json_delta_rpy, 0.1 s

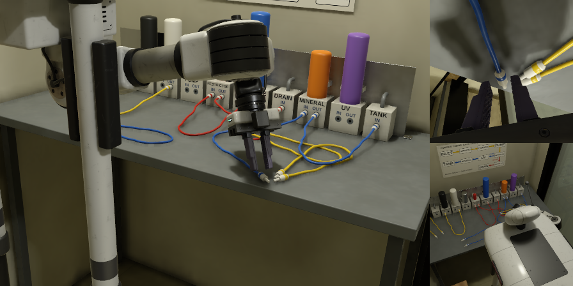R 485 -290 32, -30 -40 -87, 80 -60 0, 26. Base. Camera -470 -717 479, 81 46 -36, 51 -86 4

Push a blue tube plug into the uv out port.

{"arm": {"position": {"x": -0.9, "y": -1.1, "z": -5.0}}}
